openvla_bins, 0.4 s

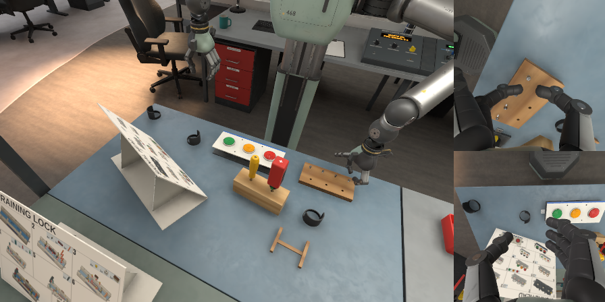R -92 -298 881, -2 68 73, 92 29 -25, 56, tips 0 -38 145, 23 36 147, 0 36 147, -23 36 146. L 473 97 889, -3 68 73, 7 73 -68, 19, tips 0 19 129, 23 -103 129, 0 -17 130, -23 -103 129. Base. Camera 759, 2 -68 -73

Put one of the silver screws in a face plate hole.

128 128 128 128 128 128 113 128 128 128 128 128 128 128 128 128 128 128 128 127 128 128 128 128 128 38 128 128 128 128 128 128 128 128 128 128 128 128 128 128 128
